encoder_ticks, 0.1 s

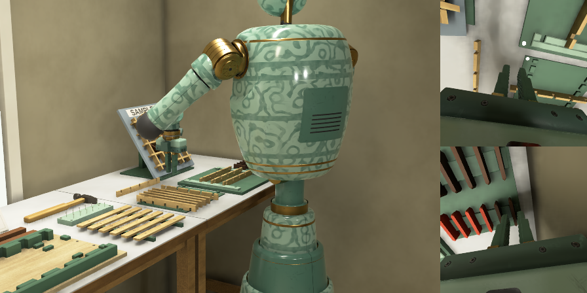R joints 31 25 -28 82 68 -118 32, 484 -292 46, 4 -8 -100, 47 -88 9, 16. L joints 35 38 -50 100 85 -113 18, 418 232 63, 0 0 -100, -89 -45 0, 16. Torso joints 414. Base. Camera -1448 1176 569, 83 -52 -20, -53 -85 0
2402,2338,1733,2981,2823,708,2408,16,2446,2482,1485,3184,3010,758,2254,16,414,0,0,2048

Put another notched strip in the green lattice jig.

2402,2338,1732,2981,2823,707,2408,16,2430,2543,1519,3166,3016,804,2162,16,414,0,0,2048
